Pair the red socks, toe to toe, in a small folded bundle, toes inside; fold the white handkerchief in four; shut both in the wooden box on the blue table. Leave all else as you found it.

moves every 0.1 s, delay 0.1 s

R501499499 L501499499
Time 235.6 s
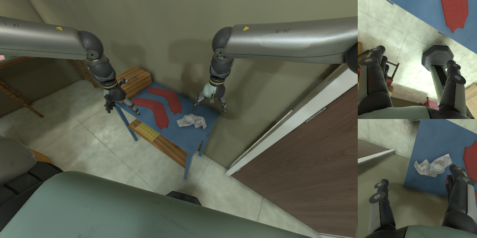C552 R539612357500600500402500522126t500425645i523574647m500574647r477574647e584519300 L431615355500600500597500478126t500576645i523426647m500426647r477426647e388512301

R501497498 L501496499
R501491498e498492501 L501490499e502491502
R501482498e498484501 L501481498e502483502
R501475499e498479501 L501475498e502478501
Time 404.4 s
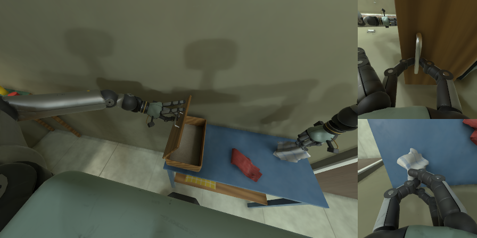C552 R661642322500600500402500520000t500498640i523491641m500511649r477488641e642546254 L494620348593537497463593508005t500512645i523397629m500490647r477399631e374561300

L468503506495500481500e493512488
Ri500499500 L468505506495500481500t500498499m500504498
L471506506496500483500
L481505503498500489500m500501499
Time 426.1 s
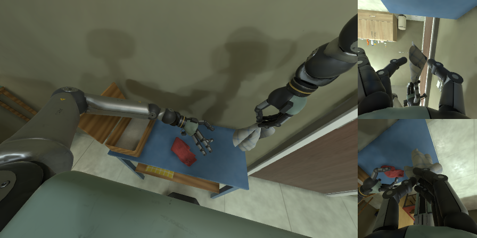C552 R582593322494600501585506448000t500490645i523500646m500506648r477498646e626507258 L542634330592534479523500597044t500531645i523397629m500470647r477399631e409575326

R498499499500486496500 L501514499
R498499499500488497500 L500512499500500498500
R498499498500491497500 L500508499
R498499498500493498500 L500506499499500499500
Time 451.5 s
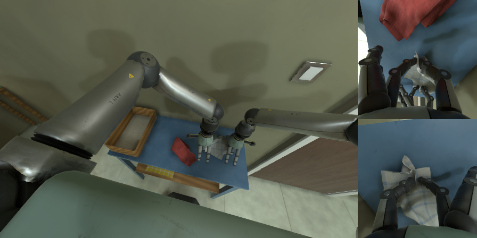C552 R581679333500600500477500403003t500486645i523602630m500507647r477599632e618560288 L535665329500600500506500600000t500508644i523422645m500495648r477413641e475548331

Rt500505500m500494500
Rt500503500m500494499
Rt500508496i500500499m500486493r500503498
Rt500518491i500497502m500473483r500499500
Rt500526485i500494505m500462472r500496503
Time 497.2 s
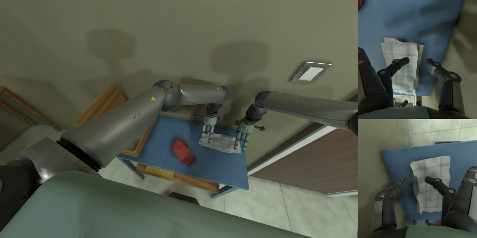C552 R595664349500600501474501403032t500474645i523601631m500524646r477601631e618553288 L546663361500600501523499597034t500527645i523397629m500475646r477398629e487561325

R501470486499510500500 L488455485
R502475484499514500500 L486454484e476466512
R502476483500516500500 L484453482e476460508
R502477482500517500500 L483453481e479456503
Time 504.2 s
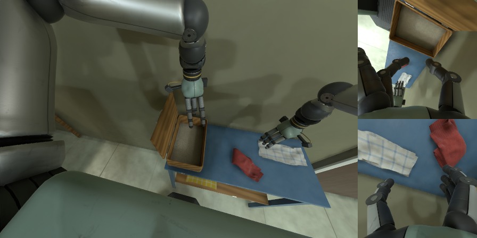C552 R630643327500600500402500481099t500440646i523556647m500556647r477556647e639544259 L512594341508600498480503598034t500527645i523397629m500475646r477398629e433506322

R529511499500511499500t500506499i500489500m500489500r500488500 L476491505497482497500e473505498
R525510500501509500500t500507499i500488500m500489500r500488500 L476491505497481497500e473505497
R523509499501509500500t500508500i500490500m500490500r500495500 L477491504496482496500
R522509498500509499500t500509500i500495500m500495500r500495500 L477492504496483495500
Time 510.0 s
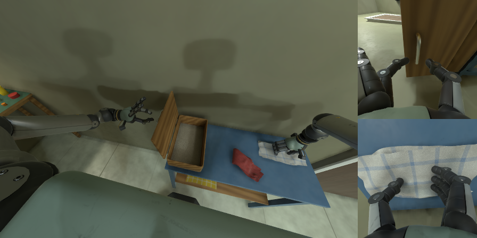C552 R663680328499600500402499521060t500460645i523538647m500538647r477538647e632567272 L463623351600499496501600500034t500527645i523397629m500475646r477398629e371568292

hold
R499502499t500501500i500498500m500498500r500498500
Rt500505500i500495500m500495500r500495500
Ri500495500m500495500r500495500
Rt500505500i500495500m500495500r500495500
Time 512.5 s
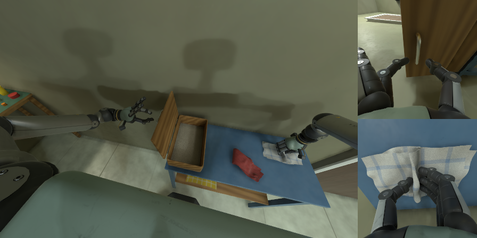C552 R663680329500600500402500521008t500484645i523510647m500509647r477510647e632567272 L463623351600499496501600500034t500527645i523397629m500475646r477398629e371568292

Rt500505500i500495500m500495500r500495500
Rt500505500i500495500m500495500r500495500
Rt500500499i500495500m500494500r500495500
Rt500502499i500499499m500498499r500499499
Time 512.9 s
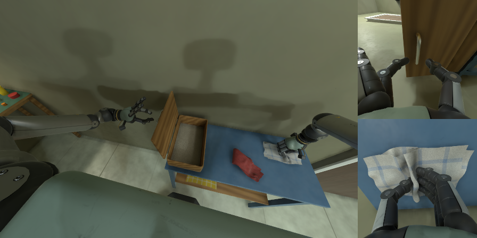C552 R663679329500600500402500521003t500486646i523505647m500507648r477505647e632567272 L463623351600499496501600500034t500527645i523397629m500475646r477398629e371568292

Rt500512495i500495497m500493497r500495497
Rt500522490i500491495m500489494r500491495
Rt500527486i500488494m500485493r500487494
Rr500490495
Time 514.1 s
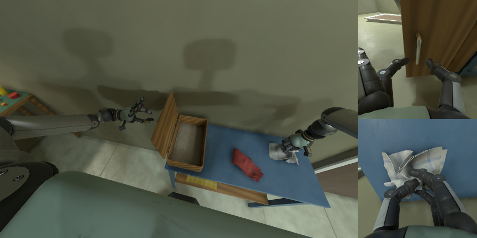C552 R662669328500600500402500522000t500498641i523492641m500513649r477492641e635560268 L463623351600500496500600500034t500527645i523397629m500475646r477398629e371568292

Rm500477490r500499500
hold
Ri500499500
Rm500476490
hold
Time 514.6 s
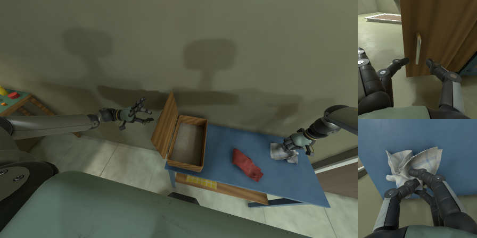C552 R662668328500600500402500521000t500499641i523491641m500513650r477491641e635559268 L463623351600500496500600500034t500527645i523397629m500475646r477398629e371568292

R499498499t500513493m500477491
R499497499t500508496i500502501m500480492r500502501
R500495499t500504498i500504502m500482493r500504502
R500493498t500502500i500505503m500483494r500505503
R500493499t500500501i500505503m500484494r500505503
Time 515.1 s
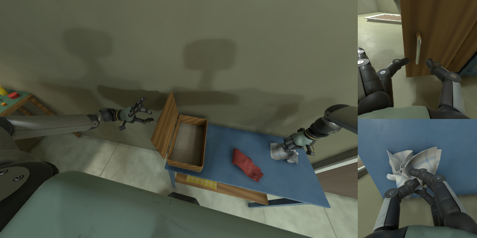C552 R662666328500600500402500521000t500498641i523494643m500513650r477494643e635558267 L463623351600500496500600500034t500527645i523397629m500475646r477398629e371568292

R499493499t500499501m500486495
R499493499i500503502r500503502
R500493499t500499501
R500494499i500502501
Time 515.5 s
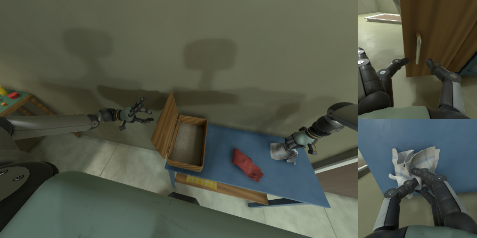C552 R662664328500600500402500521000t500496643i523498645m500511650r477498645e636557267 L463623351600500496500600500034t500527645i523397629m500475646r477398629e371568292

R499494498
R499493498
R500493499t500500501
R500494500r500501500
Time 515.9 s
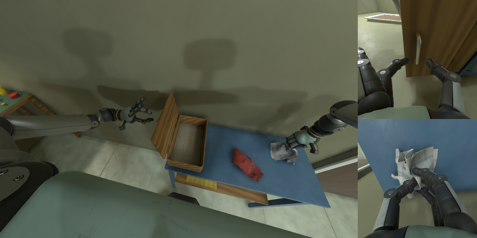C552 R662661328500600500402500522000t500494643i523499646m500511650r477498646e636555266 L463623351600500496500600500034t500527645i523397629m500475646r477398629e371568292

R499496499
Rt500501499m500489496
Rt500502499
hold
R500499499
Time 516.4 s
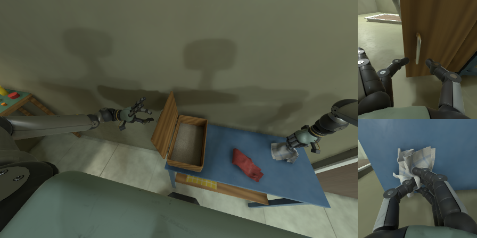C552 R662660328500600500402500521000t500492644i523499646m500510650r477499646e637555266 L463623351600500496500600500034t500527645i523397629m500475646r477398629e371568292

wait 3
R499496499
R499493499
R499489499
R498486499
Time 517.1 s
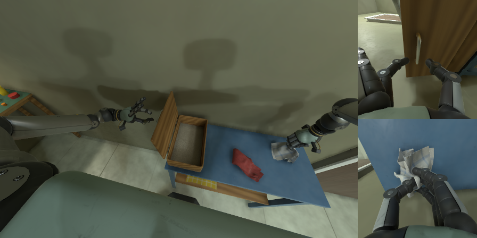C552 R662659328500600500402500521000t500492644i523499646m500509650r477499646e637554265 L463623351600500496500600500034t500527645i523397629m500475646r477398629e371568292

R497482499
R495479499500499500500
R492476501500498500500e500486499
R488475502500497500500e500484499 Le502499504
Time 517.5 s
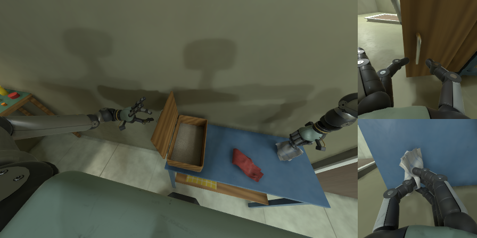C552 R660651328500600500402500520000t500492644i523499646m500509650r477499646e638549263 L463623351600500496500600500034t500527645i523397629m500475646r477398629e371568292

R484475503500496500500
R479476504500494500500
R474478505500492500500
R469479506500490500500
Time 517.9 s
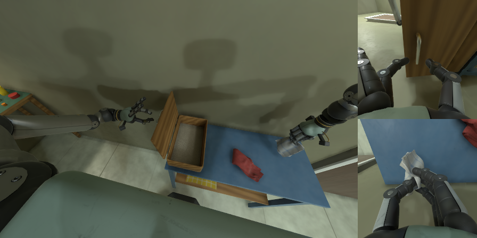C552 R653641330500600500401500513000t500492644i523499646m500509650r477499646e638543261 L463623351600500496500600500034t500527645i523397629m500475646r477398629e371568293

R465482508500489500500
R461482509500487500500
R458483510499486501500
R456484510499485501500e490488514
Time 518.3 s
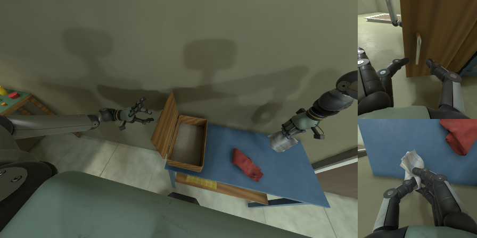C552 R638633334501600500400501495000t500492644i523499646m500509650r477499646e637539264 L463623351600500496500600500034t500527645i523397629m500475646r477398629e371568293

R454485511500484500500e488487516
R454486510500485500500e487488517
R455488510500485500500e484484519
R455489511500484500500e482484521
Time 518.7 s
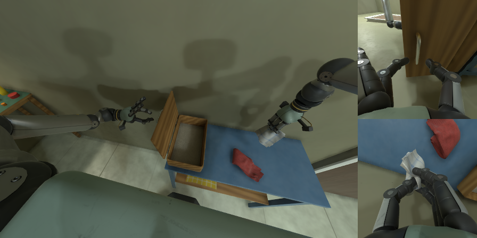C552 R618626339500600500404500473000t500492644i523499646m500509650r477499646e631533270 L463623351600500496500600500034t500527645i523397629m500475646r477398629e371567292

R456491511500485501500e481489522
R455493513500485501500
R456495513500484500500
R455496512500484500500
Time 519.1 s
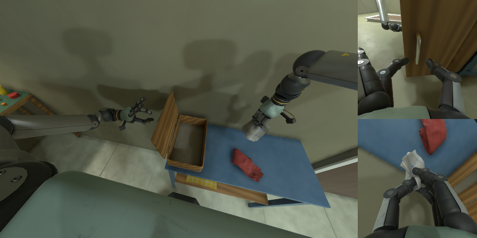C552 R598623344500600500413500451000t500492644i523499646m500509650r477499646e623529279 L463623351600499496501600500034t500527645i523397629m500475646r477398629e371567292

R454497512500484501500
R455499513500485501500
R455500513500485500500e469496524
R455499513501484500500
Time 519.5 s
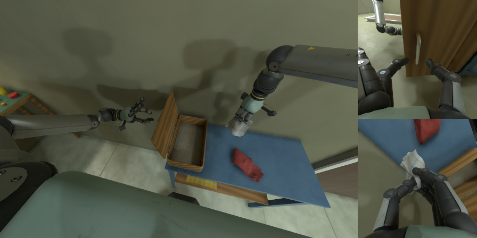C552 R578623350500600499427500432000t500492644i523499646m500509650r477499646e611527290 L463623351600499496501600500034t500527645i523397629m500475646r477398629e371567292

R454498514501483500500
R456499513500484501500
R456500513500485501500
R457500512501485500500
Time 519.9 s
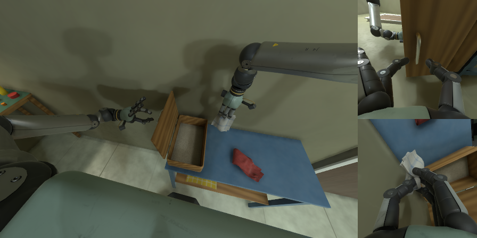C552 R559622356500600500446500416000t500492644i523499646m500509650r477499646e597527298 L463623351600499496501600500034t500527645i523397629m500475646r477398629e371567292

R457502512501485500500
R459504512500486500500
R464507512500488500500
R468510511501489500500e463507511
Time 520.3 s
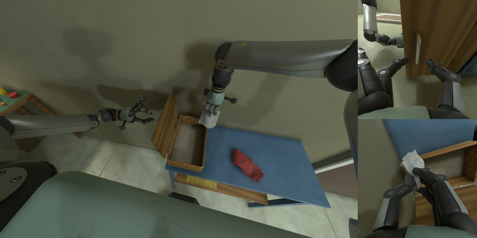C552 R540624362500600499465499406000t500492644i523499646m500509650r477499646e580529305 L463623351600499496501600500034t500527645i523397629m500475646r477398629e372567292

R473514511501491500500
R478517510501494501500
R483519508500496501500
R488519506500497500500
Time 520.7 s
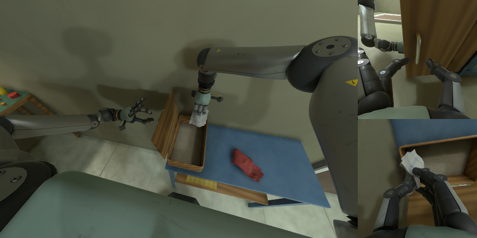C552 R529631367500600500476500403000t500492644i523499646m500509650r477499646e568534308 L464623351600499496501600500034t500527645i523397629m500475646r477398629e372567292

R492517505501498500500
R495514503
R498511502
R499509501
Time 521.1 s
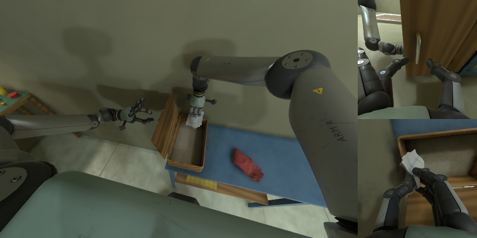C552 R525638369500600500479500402000t500492644i523499646m500509650r477499646e563539309 L464623351600499496501600500034t500527645i523397629m500475646r477398629e372567292

hold
hold
hold
R501499498
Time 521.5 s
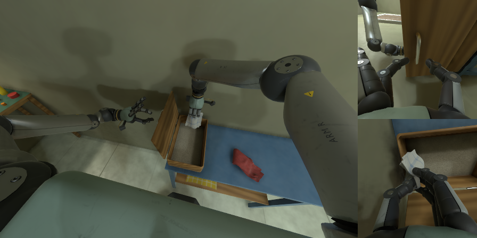C552 R525640370500600500479500402000t500492644i523499646m500509650r477499646e563540309 L464623351600499496501600500034t500527645i523397629m500475646r477398629e372567292

hold
R502499497
hold
hold
hold
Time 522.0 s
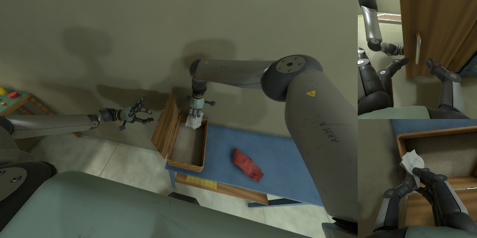C552 R525640370500600500478500402000t500492644i523499646m500509650r477499646e563540309 L464623351600499496501600500034t500527645i523397629m500475646r477398629e372567292

hold
hold
hold
hold
hold
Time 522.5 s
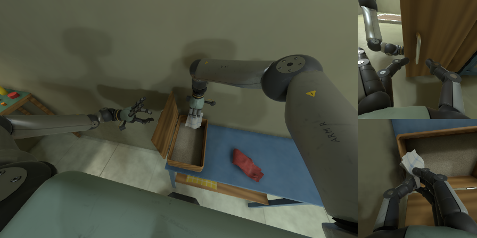C552 R525640370500600500478500402000t500492644i523499646m500509650r477499646e563540309 L464623351600499496501600500034t500527645i523397629m500475646r477398629e372567292

hold
hold
R500510498
R500521497
R499524493
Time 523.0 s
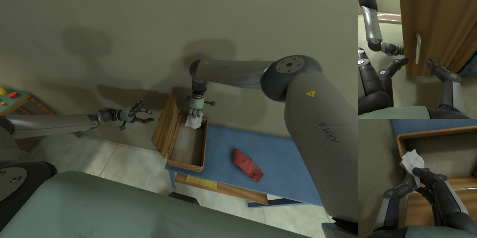C552 R525643369500600500478500402000t500492644i523499646m500509650r477499646e563543310 L464623351600499496501600500034t500527645i523397629m500475646r477398629e372567292

R498520491500500500500
R498518486
R497516483
R497516480
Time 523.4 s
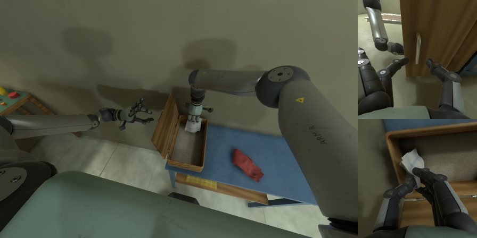C552 R524652365500600500479500402000t500492644i523499646m500509650r477499646e565548310 L464623351600499496501600500034t500527645i523397629m500475646r477398629e372567292

R497516480
R497517480
R496518479
R497519480
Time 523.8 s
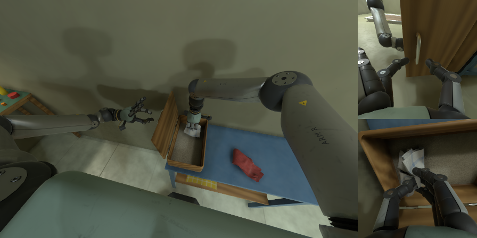C552 R522660357500600500479500402000t500492644i523499646m500509650r477499646e568551310 L463623351600499496501600500034t500527645i523397629m500475646r477398629e372567292

R497519481
R497518482
R497517482
R497517483
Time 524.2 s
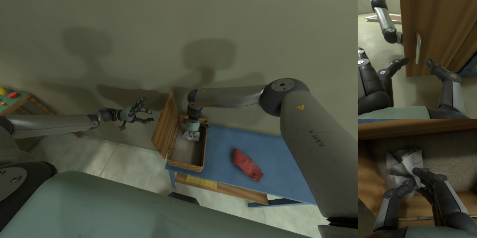C552 R520668350500600500478500402000t500492644i523499646m500509650r477499646e570556310 L463623351600499496501600500034t500527645i523397629m500475646r477398629e372567292

R498515484
R498515484
R498512487
R499507491
